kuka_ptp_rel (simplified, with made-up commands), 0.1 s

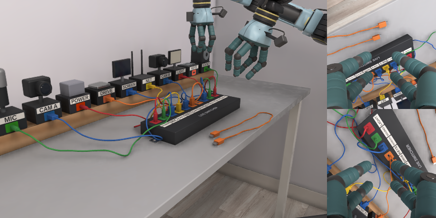R joints 116 32 -104 63 112 -101 -65, 560 -225 228, -4 1 -100, -11 99 2, 28, tips 18 -22 131, 19 22 131, -19 22 131, -19 -22 131. L joints 135 21 -124 93 120 -59 -103, 536 45 203, 33 -15 -93, 91 33 26, 29, tips 19 23 131, 19 -23 131, -19 -22 131, -19 22 131. Torso joints 577. Base. Camera 887 817 369, -17 -93 -32, -98 18 0

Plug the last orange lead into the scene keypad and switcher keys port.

R: PTP_REL {A1 -0.84, A2 -1.68, A3 0.33, A4 0.43, A5 -0.23, A6 1.28, A7 -0.93}
R: GRIP(28.3)
L: PTP_REL {A1 -1.96, A2 -1.24, A3 -0.19, A4 -2.43, A5 0.74, A6 -1.34, A7 8.42}
L: GRIP(29.5)
